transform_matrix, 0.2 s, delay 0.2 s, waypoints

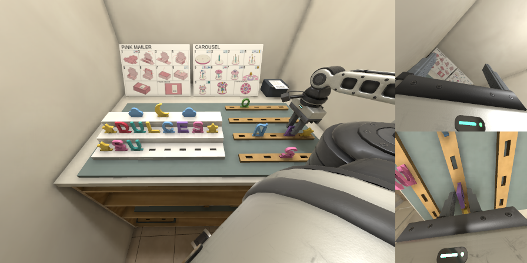R 178 -603 68, 0 0 -100, 79 -61 0, 28. L 458 83 763, 83 -54 -14, -38 -74 56, 110. Base. Head -38 44. Camera 105 -51 435, 57 -44 -69, -62 -79 0
right matrix: 0.614 0.789 0.001 0.178 0.789 -0.614 0.002 -0.603 0.003 0.000 -1.000 0.068; gripper: 0.028
left matrix: 0.406 -0.377 0.833 0.458 0.414 -0.736 -0.535 0.083 0.815 0.562 -0.142 0.763; gripper: 0.110
base: 0.000 0.000 0.000
head: -0.664 0.767

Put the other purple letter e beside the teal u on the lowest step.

right matrix: 0.613 0.790 0.005 0.178 0.790 -0.613 0.006 -0.603 0.007 0.000 -1.000 0.059; gripper: 0.000
left matrix: 0.405 -0.377 0.833 0.458 0.415 -0.736 -0.535 0.084 0.815 0.562 -0.142 0.764
head: -0.658 0.765
